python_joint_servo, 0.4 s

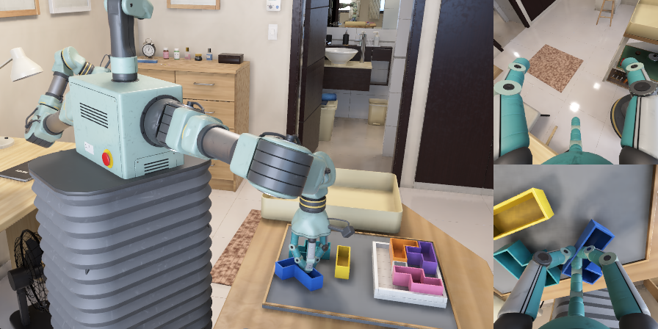R joints 68 104 -91 135 -127 84 23, 219 -463 41, 0 0 -100, -97 25 0, 0, tips 0 -8 147, 6 5 146, -6 5 146. L joints -21 56 77 112 -119 119 -129, 312 539 272, 75 -34 -56, -15 -92 35, 142, tips 0 82 147, 71 -41 147, -71 -41 147. Torso joints 330. Base. Camera -563 -1094 655, 63 69 -34, 74 -67 2
right.servo_j([1.181, 1.818, -1.580, 2.354, -2.211, 1.466, 0.399])
right.gripper.move(0.000)
right.move_thumb(0.000, -0.008, 0.147)
right.move_index(0.006, 0.005, 0.146)
right.move_middle(-0.006, 0.005, 0.146)
left.servo_j([-0.367, 0.981, 1.341, 1.954, -2.078, 2.082, -2.249])
left.gripper.move(0.142)
left.move_thumb(0.000, 0.082, 0.147)
left.move_index(0.071, -0.041, 0.147)
left.move_middle(-0.071, -0.041, 0.147)
torso.move(0.330)
base.move(0.000, 0.000, 0.000)

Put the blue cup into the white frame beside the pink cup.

right.servo_j([1.247, 1.861, -1.426, 2.361, -2.124, 1.668, 0.187])
right.gripper.move(0.006)
right.move_thumb(0.000, 0.008, 0.138)
right.move_index(-0.010, -0.008, 0.134)
right.move_middle(0.010, -0.008, 0.134)
